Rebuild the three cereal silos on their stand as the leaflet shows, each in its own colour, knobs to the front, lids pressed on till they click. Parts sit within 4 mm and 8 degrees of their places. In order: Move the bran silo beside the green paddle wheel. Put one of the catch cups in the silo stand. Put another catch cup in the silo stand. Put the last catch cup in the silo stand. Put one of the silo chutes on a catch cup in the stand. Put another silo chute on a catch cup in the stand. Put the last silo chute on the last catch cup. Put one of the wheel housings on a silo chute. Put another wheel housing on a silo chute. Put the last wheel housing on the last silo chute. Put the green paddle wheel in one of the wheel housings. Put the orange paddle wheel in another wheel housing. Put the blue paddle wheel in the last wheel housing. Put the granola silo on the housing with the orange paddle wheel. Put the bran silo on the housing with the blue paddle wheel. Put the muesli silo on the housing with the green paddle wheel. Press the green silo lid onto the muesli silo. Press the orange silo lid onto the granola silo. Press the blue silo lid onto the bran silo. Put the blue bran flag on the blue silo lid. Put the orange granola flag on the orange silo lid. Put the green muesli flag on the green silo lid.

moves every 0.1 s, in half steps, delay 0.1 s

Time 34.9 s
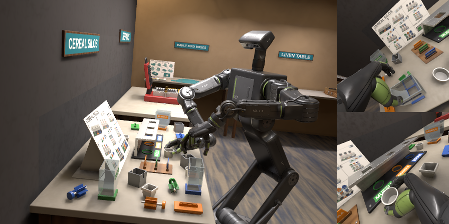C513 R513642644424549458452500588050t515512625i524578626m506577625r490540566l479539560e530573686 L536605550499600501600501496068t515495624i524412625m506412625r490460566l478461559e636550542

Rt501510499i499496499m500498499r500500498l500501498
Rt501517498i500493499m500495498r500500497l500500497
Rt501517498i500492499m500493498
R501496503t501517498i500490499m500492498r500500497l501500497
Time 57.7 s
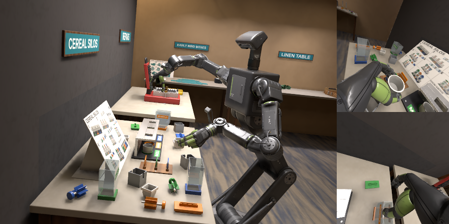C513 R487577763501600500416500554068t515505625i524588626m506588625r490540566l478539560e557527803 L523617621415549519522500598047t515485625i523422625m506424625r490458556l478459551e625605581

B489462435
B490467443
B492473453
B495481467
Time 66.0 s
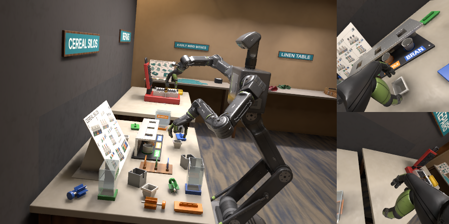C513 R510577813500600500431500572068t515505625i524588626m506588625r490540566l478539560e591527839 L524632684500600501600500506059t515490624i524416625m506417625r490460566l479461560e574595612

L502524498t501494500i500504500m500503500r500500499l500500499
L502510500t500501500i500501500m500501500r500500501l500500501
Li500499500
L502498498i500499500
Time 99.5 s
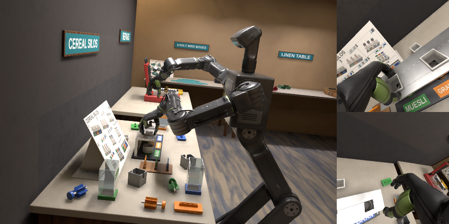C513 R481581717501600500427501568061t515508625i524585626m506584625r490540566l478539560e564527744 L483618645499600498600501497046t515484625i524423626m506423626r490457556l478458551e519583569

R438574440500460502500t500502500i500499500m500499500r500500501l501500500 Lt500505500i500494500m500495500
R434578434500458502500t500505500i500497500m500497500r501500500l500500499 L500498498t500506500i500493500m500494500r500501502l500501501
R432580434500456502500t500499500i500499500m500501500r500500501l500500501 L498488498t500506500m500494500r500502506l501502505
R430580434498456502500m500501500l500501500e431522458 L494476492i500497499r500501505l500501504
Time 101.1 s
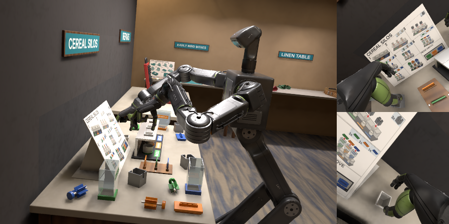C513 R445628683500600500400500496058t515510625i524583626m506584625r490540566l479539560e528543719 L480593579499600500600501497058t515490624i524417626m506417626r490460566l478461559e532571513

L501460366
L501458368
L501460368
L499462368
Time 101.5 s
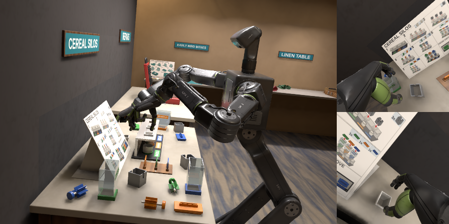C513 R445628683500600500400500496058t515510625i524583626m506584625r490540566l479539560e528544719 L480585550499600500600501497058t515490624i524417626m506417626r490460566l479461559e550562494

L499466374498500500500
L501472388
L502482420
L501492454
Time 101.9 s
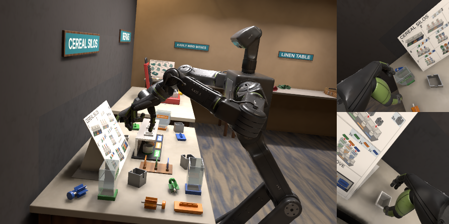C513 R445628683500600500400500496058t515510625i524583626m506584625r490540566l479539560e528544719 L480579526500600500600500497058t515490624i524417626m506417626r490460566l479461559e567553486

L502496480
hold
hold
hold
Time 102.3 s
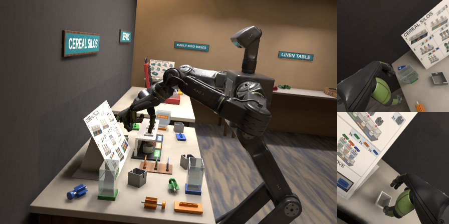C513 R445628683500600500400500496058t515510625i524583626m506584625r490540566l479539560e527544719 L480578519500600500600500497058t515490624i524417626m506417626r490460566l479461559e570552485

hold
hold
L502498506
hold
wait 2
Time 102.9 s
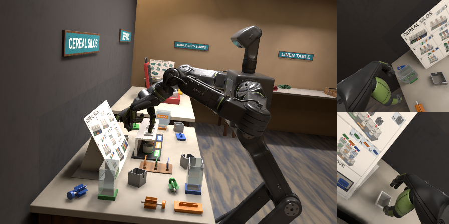C513 R445628683500600500400500496058t515510625i524583626m506584625r490540566l479539560e528544719 L480578520500600500600500497058t515490624i524417626m506417626r490460566l479461559e570552485

R506512502t500503500i500499500m500498500r500500499
R510528504t500507500i500497500m500496500r500500498l500500498
R510544504t500502500i500499500m500499500r500500499l499500500
R508546504t500498500r500500501l500500501
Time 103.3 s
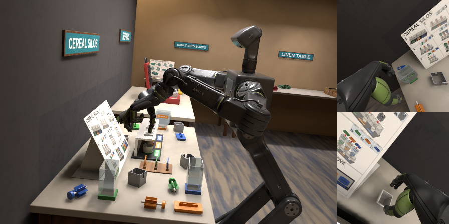C513 R445630683500600500400500496056t515512625i524583626m506583625r490540566l479539559e527545719 L480578520500600500600500497058t515490624i524417626m506417626r490460566l479461559e570552485

R506536502r500500501
R504522502
R502508500
hold
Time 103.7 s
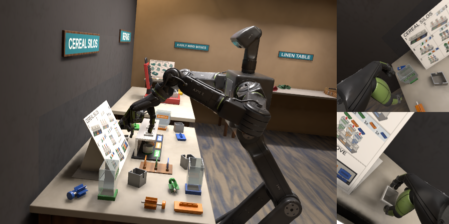C513 R446639683500600500400500496055t515512625i524582626m506582625r490540566l479539560e527550717 L480578520500600500600500497058t515490624i524417626m506417626r490460566l479461559e570552485

hold
hold
Rt500505500i500495500m500495500
hold
Rt500505500i500495500m500495500
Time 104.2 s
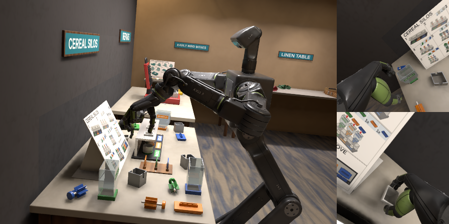C513 R446640683500600500400500496051t515514625i524579626m506580625r490540566l479539560e527551717 L480578520500600500600500497058t515490624i524417626m506417626r490460566l479461559e570552485

Rt500499500i500495500m500495500
Rt500503500i500498500m500498500
Rt500511498i500496499m500497499r500500498l500500498
Rt501519497i499494499m500495498r500500497l501500497
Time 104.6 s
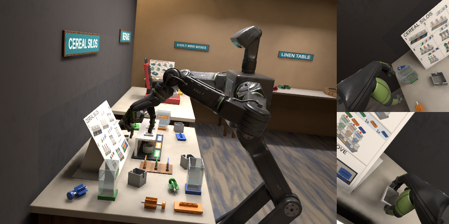C513 R446640683500600500400500496048t515513625i524576626m506576626r490540566l479539560e527551717 L480578520500600500600500497058t515490624i524417626m506417626r490460566l479461559e570552485

Rt501519497i499493499m500493498r500500497
R504494502i499490499m500490498r500500497l501501497
R504484502r500500497
R506462504r500500497l500500498e514486518
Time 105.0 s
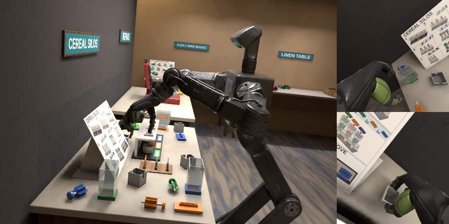C513 R446640683500600500400500496045t515517624i524577626m506577625r490540563l479539557e527550718 L480578520500600500600500497058t515490624i524417626m506417626r490460566l479461559e570552485

R512434510t502518497r500500497l500500498e521474529
R522410517
R537396525500502500500r500501497l500501498
R549394535
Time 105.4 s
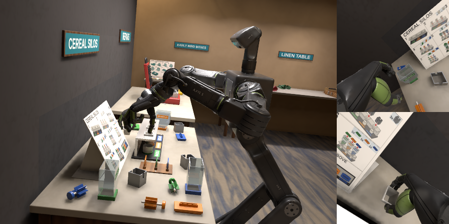C513 R450624686500600500400500497045t516516624i524576626m507576625r490540559l479540554e532544724 L480578520500600500600500497058t515490624i524417626m506417626r490460566l479461559e570552485

R561408546500502500500
R576434560500504498500t501518497r500501499l500501499
R588462570500504498500
R592488572500504498500 L502498502
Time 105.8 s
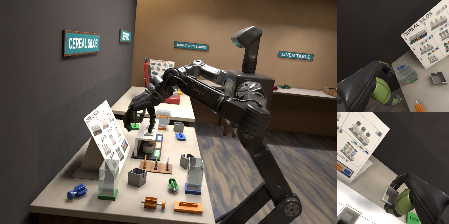C513 R464606697499600500400499499045t516516624i524576626m507576625r490541557l478541552e547536737 L480578520500600500600500497058t515490624i524417626m506417626r490460566l479461559e570552485

R590506568500504498500r499501499l500501499
R573514554
R549516537500502500500
R526512519
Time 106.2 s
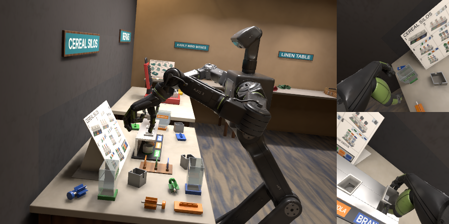C513 R481608710499600500400499502045t516516624i524576626m507576625r490542556l478542551e568540747 L480578520499600500600501497058t515490624i524417626m506417626r490460566l479461559e569552485

R512504508
R504500502500500498500
hold
hold
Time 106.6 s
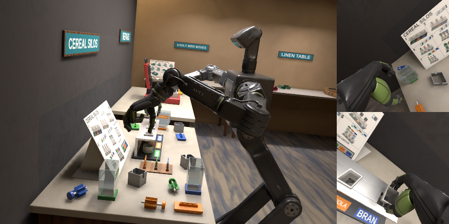C513 R483609712500600500400500502045t516516624i524576626m507576625r490542556l478542551e572541748 L480578520500600500600500497058t515490624i524417626m506417626r490460566l479461559e569552485

R504504500
R504510502
R504520502498502500500
R504528502
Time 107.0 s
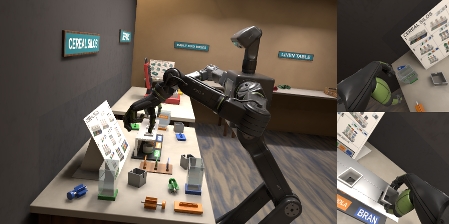C513 R483611712500600500400500502045t516516624i524576626m507576625r490542556l478542551e572542748 L480578520500600500600500497058t515490624i524417626m506417626r490460566l479461559e569552485

R504532500
R502528500
R502518500
R502510500500500502500
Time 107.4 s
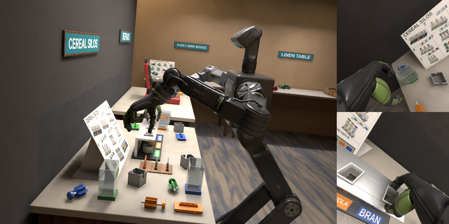C513 R484618712500600500400500503045t515516624i524576626m507576625r490542556l478542551e571543748 L480578520500600500600500497058t515490624i524417626m506417626r490460566l479461559e569552485

hold
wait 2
Rt500509499i500495499m500495499
R500498500t500501500i500499500m500499500
R502498500t500498500i500502500m500502500
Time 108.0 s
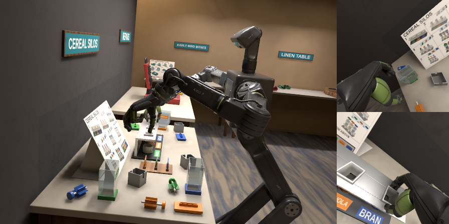C513 R484619712499600500400499503045t515516625i524576626m507576625r490542556l478542551e571543748 L480578520500600500600500497058t515490624i524417626m506417626r490460566l479461559e569552485

Rt500497500i500505500m500505500
Rt500491500i500511500m500511500r500499502l500499501
R502494500t500490500i500511500m500512500r501497503l501498504
R502486500t500494500i500507500m500508500r500499506l500499503
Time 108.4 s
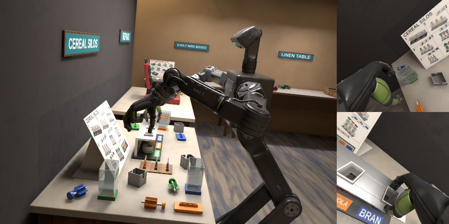C513 R484619712499600500400499503056t515511625i524582626m507582626r490542556l478542551e571543748 L480578520500600500600500497058t515490624i524417626m506417626r490460566l479461559e569552485

R504476502500502500500i500502500m500502500r500500504l501498505
R512458514500510500500r500500503l500500503
R525444531500520500500r500500502l500500503
R545448555500536500500r500500502l500500502
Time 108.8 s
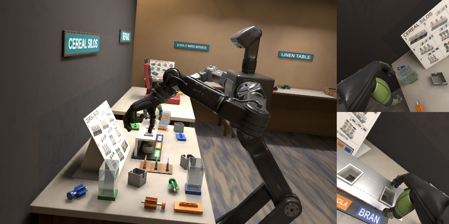C513 R484614713499600500400499506069t515505625i524589626m507589626r490540562l478540556e573543749 L480578520500600500600500497058t515490624i524417626m506417626r490460566l479461559e569552485

R562460574500550500500r500500502
R574476588500560500500r500500502
R578488596500564498500r500500502l501500501
R579492600502566498500
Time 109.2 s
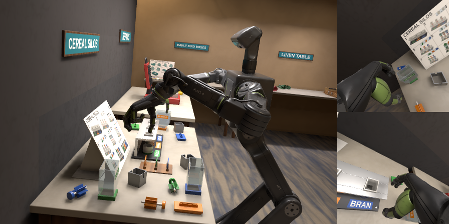C513 R497605728499600499408499540069t515505625i524589626m507589626r490540565l478540558e590547751 L480578520499600500600500497058t515490624i524417626m506417626r490460566l479461559e569552485

R581494600502566498500l501499501
R580498598502566498500e558524491
R578506596502566498500
R570528586500558500500
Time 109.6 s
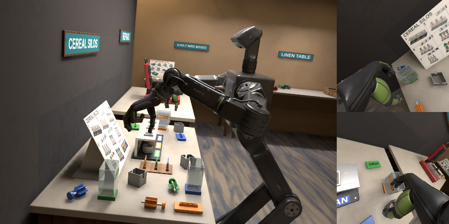C513 R514604750499600500439500579069t515505625i524589626m507589626r490540566l479539560e605552749 L480578520499600500600501497058t515490624i524417626m506417626r490460566l479461559e569552485

R560552575500550500500
R543574553502536498500e506504498
R527584535502524498500e488492504
R514570520500514500500e480482506 Le500496500
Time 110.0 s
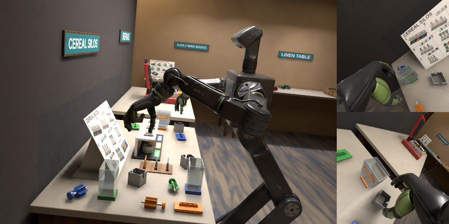C513 R527615766500600500472500596069t515505625i524589626m507589626r490540566l479539560e610554748 L480578520499600500600501497058t515490624i524417626m506417626r490460566l479461559e569552485

R510548510500508500500e482486504
R504522504e488492502
Re494494502
hold
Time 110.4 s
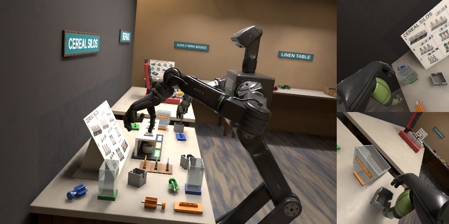C513 R529626769500600500479500598069t515505625i524589626m507589626r490540566l479539560e607551749 L480578520499600500600501497058t515490624i524417626m506417626r490460566l479461559e570551485

hold
R500512500t500502500i500498500m500498500
R498532500502498500500t500504500i499500500e476490505
R498544502t500501500i500498500e466484507
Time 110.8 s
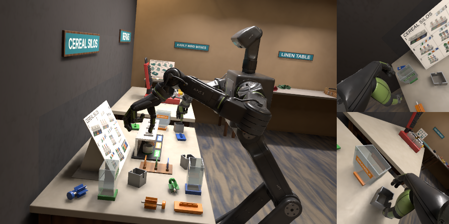C513 R529628769500600500479500598068t515505625i524588626m507589626r490540566l479539560e606550749 L480578520499600500600501497058t515490624i524417626m506417626r490460566l479461559e569551485

R498546502t500505500i500498500m500497500l500500499e466486507
R500536500t500499500i500499500m500499500l499500500e472494505
R500524498l500501500
R502510500m500501500l500500501
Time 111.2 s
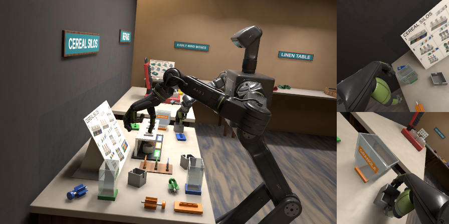C513 R529637770500600500478500598062t515509625i524586626m507586626r490540566l479539559e599548750 L480578520500600500600500497058t515490624i524417626m506417626r490460566l479461559e570551485

R502502500l501500500
hold
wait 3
R500496498
hold
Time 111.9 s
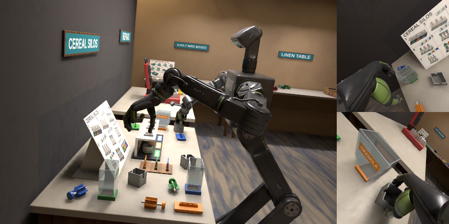C513 R529639770500600501478499598065t515507625i524587626m507587626r490540566l479539560e598548751 L480578520499600500600501497058t515490624i524417626m506417626r490460566l479461559e569551485

R500498498
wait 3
Rt500504500i500497500m500495500
hold
Ri500497500m500495500
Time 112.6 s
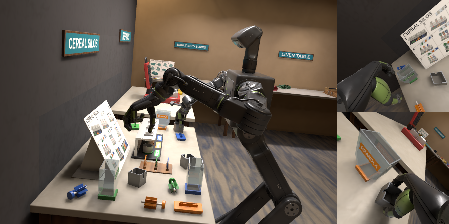C513 R528639769500600501478499598063t515508625i524586626m507585626r490540566l479539560e598548751 L480578520500600500600500497058t515490624i524417626m506417626r490460566l479461559e569551485

Rt500504500i500496500m500495500
Rm500494500
Rt500499500i500496500m500500499
Ri500495500
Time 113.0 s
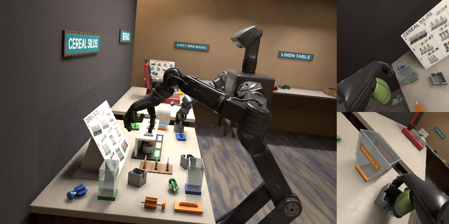C513 R528639769500600501478499598056t515510625i524582626m507581626r490540566l479539560e598548751 L480578520500600500600500497058t515490624i524417626m506417626r490460566l479461559e569551485

Ri500500499m500499500
Rt500508499i500498499m500495499r500500499l500500499
Rt501515499i500496499m500492499r500500497l500500497
Rt501519498i499492499m499491498
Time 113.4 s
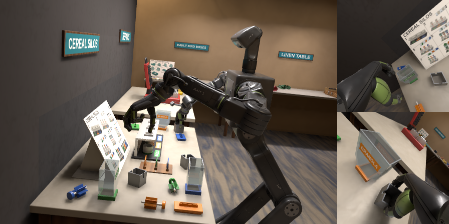C513 R528639769500600501478499598056t515509625i524580625m507580625r490540566l479539559e598548751 L480578520500600500600500497058t515490624i524417626m506417626r490460566l479461559e570551485

Rt501517498r500500497l501500497
R502492498t501518498i499491499m500489498r500500497
R502482494m500489498r500500497l501501498
R503464478t500518498r500500497l500500498
